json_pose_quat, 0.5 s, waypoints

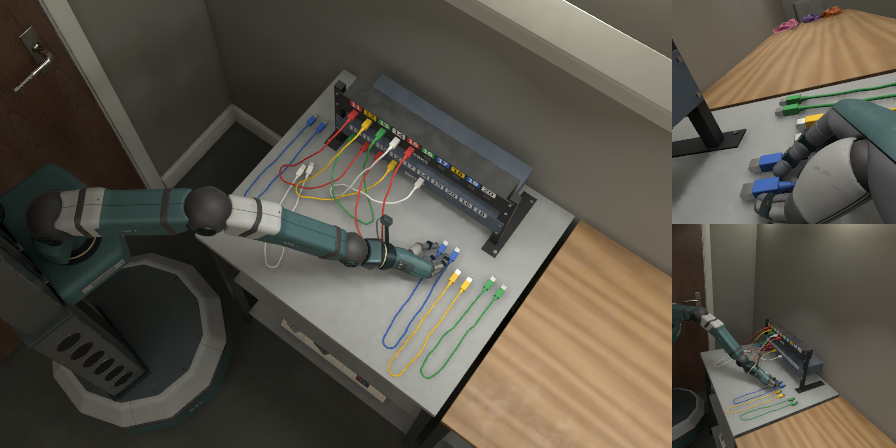R 695 -554 811, 85 -3 -53, -3 -100 1, 10, tips 16 29 124, 15 65 125, 6 43 74. Base. Camera 111 -866 2480, 25 29 -92, 75 -67 -1
{"arm": {"position": [0.695, -0.554, 0.811], "rotation": [0.010, 0.875, -0.012, 0.483], "gripper": 0.010, "thumb": [0.016, 0.029, 0.124], "index": [0.015, 0.065, 0.125], "middle": [0.006, 0.043, 0.074]}, "base": [0.000, 0.000, 0.000]}

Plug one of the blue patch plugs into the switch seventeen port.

{"arm": {"position": [0.695, -0.554, 0.809], "rotation": [0.013, 0.878, -0.017, 0.479], "gripper": 0.000, "thumb": [0.015, 0.036, 0.125], "index": [0.016, 0.057, 0.126]}, "base": [0.000, 0.000, 0.001]}
